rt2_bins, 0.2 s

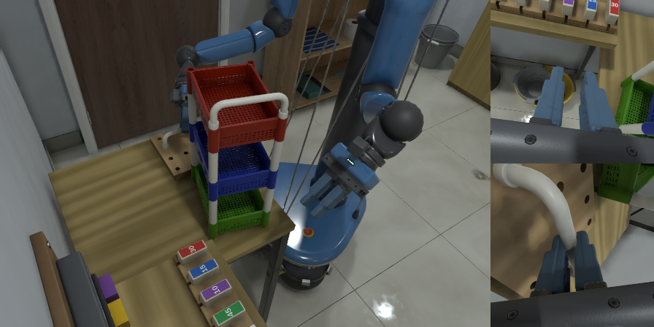R 514 -62 814, 33 72 -61, -6 66 75, 12. L 442 462 1014, 76 7 -64, 9 -100 0, 21. Base. Camera 790 786 1582, -35 -60 -72, -89 45 6

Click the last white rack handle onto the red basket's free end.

0 128 128 138 128 128 128 255 128 128 128 128 128 128 197 128 128 128
